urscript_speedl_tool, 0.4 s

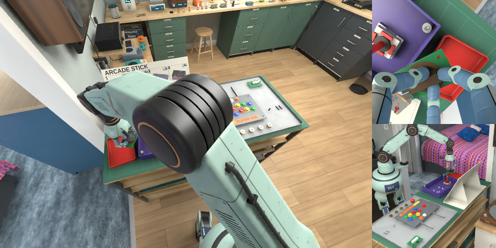R -258 555 295, 0 100 0, -94 0 -33, 15, tips 0 -16 145, 12 7 145, -13 7 146. Base. Camera 673, 0 83 56, 100 0 0

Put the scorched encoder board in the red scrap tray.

speedl(in_tool([0.001, 0.125, 0.105, -0.01, 0.00, -1.11]), a=5)
rq_move(255)
set_thumb([0.000, 0.005, -0.003])
set_index([-0.008, -0.005, -0.005])
set_middle([0.010, -0.005, -0.005])
set_base([0.000, 0.000, 0.000])
